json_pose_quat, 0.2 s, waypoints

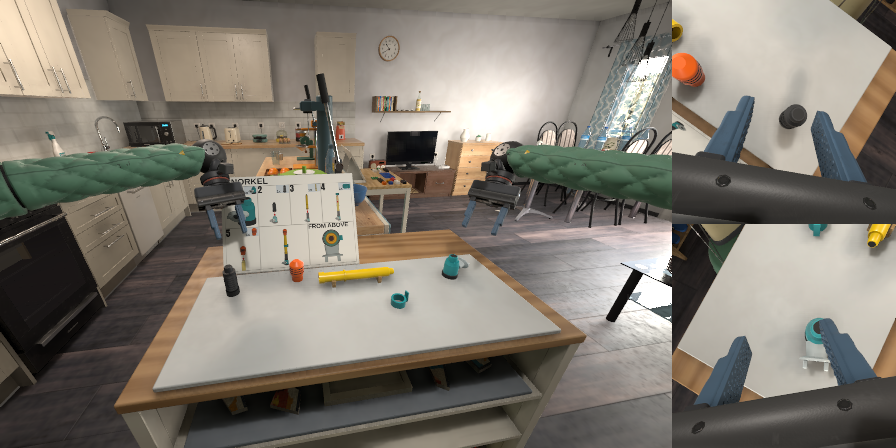R 847 -197 177, -54 31 -78, 49 87 0, 62. L 653 422 181, -40 -44 -80, -74 68 -1, 52. Camera 153 25 465, 88 22 -41, 24 -97 0
{"right": {"position": [0.847, -0.197, 0.177], "rotation": [0.320, -0.242, -0.912, -0.085], "gripper": 0.062}, "left": {"position": [0.653, 0.422, 0.181], "rotation": [0.287, 0.382, -0.869, 0.129], "gripper": 0.052}}

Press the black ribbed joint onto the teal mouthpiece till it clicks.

{"right": {"position": [0.860, -0.196, 0.152], "rotation": [0.372, -0.282, -0.876, -0.120]}, "left": {"position": [0.646, 0.444, 0.159], "rotation": [0.331, 0.442, -0.814, 0.181]}}
